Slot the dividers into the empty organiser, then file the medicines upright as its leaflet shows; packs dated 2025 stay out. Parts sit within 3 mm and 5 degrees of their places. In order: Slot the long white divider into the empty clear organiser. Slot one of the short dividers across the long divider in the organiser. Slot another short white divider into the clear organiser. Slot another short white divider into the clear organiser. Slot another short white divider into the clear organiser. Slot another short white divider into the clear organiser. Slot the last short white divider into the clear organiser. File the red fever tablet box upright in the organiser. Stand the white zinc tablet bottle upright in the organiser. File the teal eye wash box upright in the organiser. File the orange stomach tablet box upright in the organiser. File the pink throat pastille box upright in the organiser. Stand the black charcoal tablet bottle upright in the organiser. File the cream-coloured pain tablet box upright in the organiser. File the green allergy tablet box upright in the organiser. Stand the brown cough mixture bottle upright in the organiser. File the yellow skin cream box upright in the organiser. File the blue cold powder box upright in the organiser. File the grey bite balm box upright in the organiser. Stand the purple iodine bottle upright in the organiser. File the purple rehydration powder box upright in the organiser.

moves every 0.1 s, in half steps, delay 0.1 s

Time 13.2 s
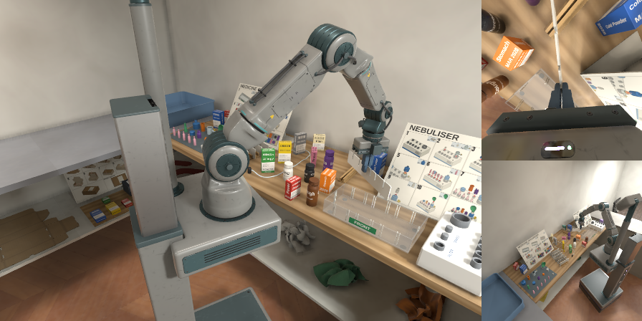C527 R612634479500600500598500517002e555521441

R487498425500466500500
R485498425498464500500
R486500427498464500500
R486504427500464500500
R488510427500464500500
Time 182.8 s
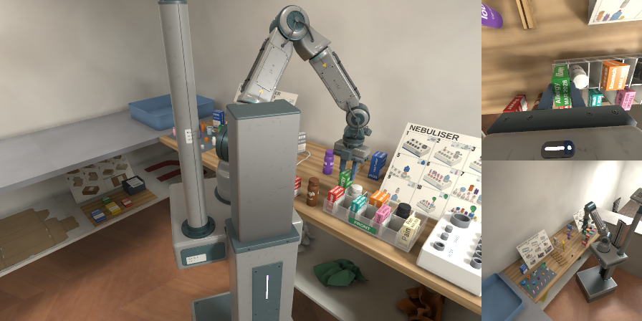C527 R592636473500600499569500428029e536511486

R500510498
hold
hold
hold
R500502500500500500513
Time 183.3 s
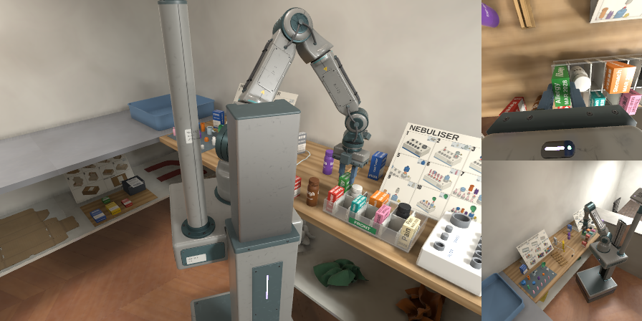C527 R592639472500600500569500428029e538512486

hold
hold
hold
R500492502
R500482500e487496508
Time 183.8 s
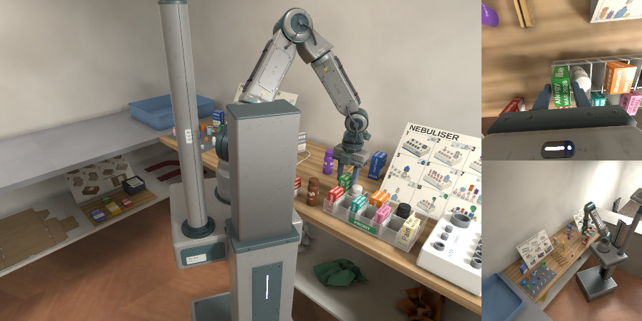C527 R592639472500600500569500428042e538513486

R498468500e476488503
R496454500e469478492
R481450496e458470483
R455458495e447464476
R431472494e440460467
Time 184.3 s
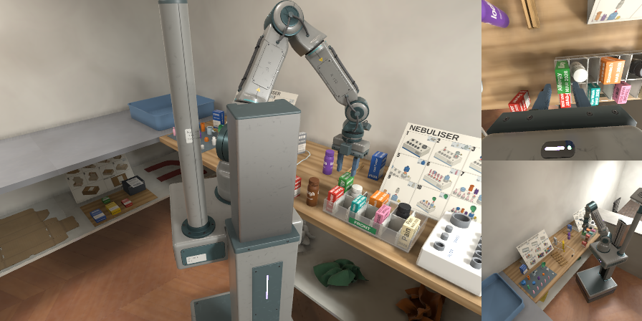C527 R589629472500600500569500428042e531508485

R416480492
R412486490500500500513
R416492492
R433494494
R455492497
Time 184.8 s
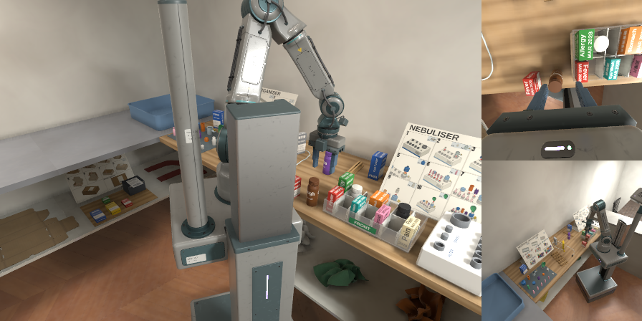C527 R567624470501600500570500428055e514497473

R476494499
R490500499
R498504500
R500504500
hold
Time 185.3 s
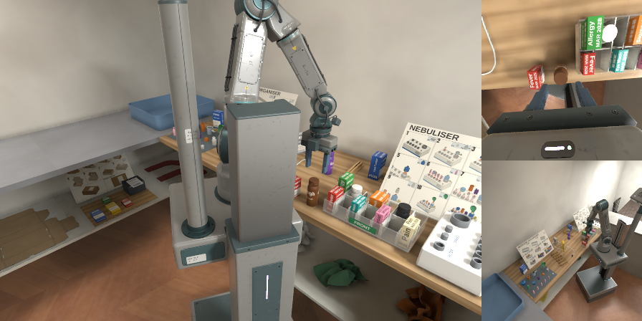C527 R563624470500600500570500428055e510495468

hold
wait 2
R500516500
R498532502
R498550502
R498562502
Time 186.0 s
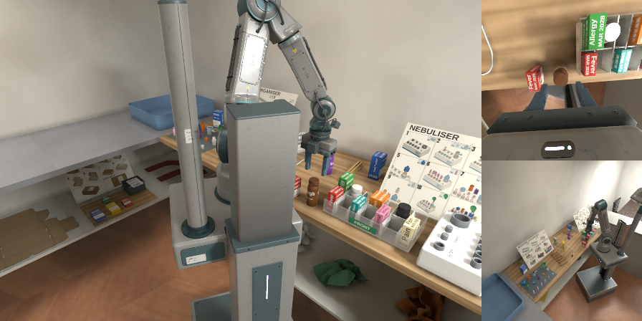C527 R563628470500600500570500428055e513496472

R500554500
R500534500
R498516500
R498506500
hold
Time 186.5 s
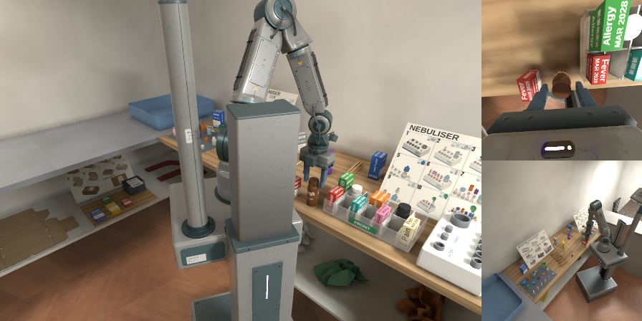C527 R562639470500600500570500428055e524502478

hold
R500500500500500500476
hold
hold
hold
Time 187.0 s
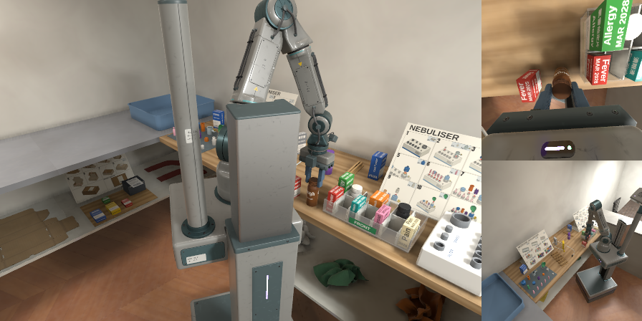C527 R562639470500600500570500428035e524502478

R500498500
R500488500500500500494
R500472500
R502448500
R504428498e434472465
R513416490
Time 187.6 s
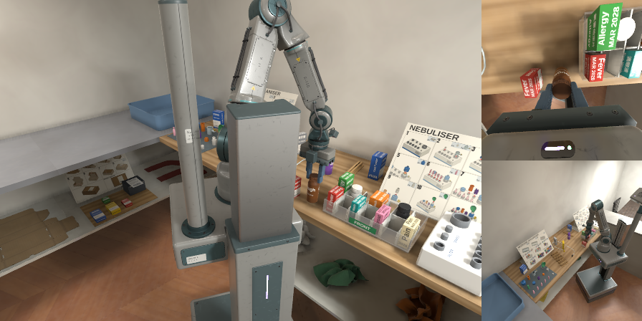C527 R562633470500600500570500428035e518499475

R524412483
R539420471
R552434464
R567458456
R575484451
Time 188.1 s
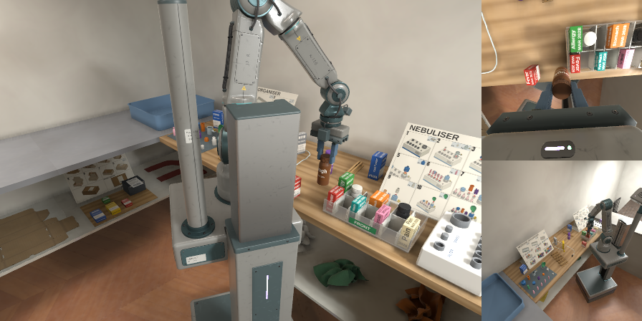C527 R570612464500600500570500428035e507492459

R573508453
R562524459
R539526471
R517520488
R504512498
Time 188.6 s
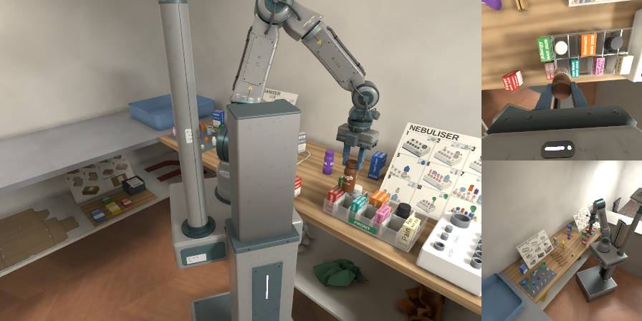C527 R587614453500600500570500428035e522498470

R500508500
R500504500
R500502500
hold
hold
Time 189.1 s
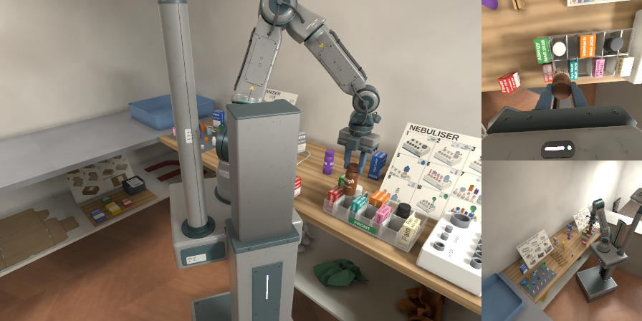C527 R588616453500600500570500428035e524499471

hold
R498514500
R498528502
R500540502498500500500
R500546500
R500546498
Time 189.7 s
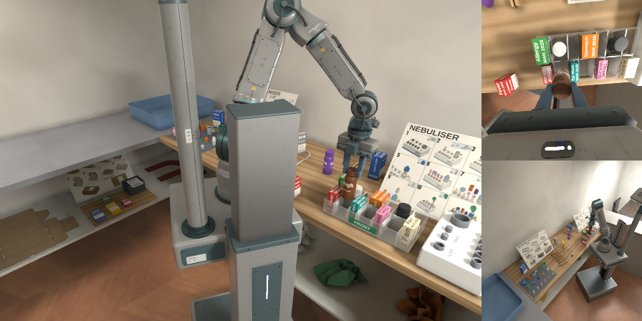C527 R588621453500600500570500428035e528501473

R500544500e534522514
R500548500e538524516
R500554500e544526511
R500542500e533520504
R498524500
